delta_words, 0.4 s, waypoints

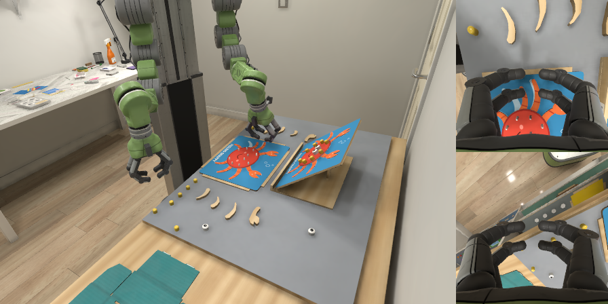R -263 506 694, 0 100 0, 87 0 49, 19, tips 18 -17 130, 18 17 130, -18 17 131, -18 -18 131. L 112 540 968, 18 95 24, 81 0 -59, 19, tips 18 17 131, 18 -18 131, -18 -18 131, -18 19 131. Base. Camera 580, -3 53 85, 100 6 0

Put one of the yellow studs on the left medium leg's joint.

R up 1 away 1 tipaway 0t500500500i500500500m500500500r500500500 L left 31 down 2 away 75 tipnear 7 cw 24 tipleft 8 open 1t500500500i500500500m500501500r500499500 B500500500
